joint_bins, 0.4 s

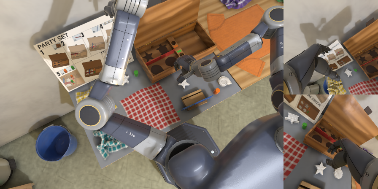R joints 24 89 -103 117 45 -84 100, 429 -45 132, 1 0 -100, 100 -3 1, 23, tips 15 28 124, 24 66 126, 6 66 125, -10 40 66, -21 39 60. L joints 29 104 -57 73 67 -98 39, 590 152 418, 0 0 -100, -100 0 0, 96, tips 15 12 123, 21 -106 124, 4 -106 125, -13 -107 122, -28 -104 102. Torso joints 553. Base. Camera 162 301 946, 29 -14 -95, -47 -88 -1

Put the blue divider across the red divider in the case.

110 113 114 166 114 89 175 62 128 128 128 128 128 128 128 128 128 128 128 128 128 128 128 128 128 128 128 128 128 128 255 128 128 128 128 128 128 128 128 128 128 128 128 128 128 128 128 128 128 128
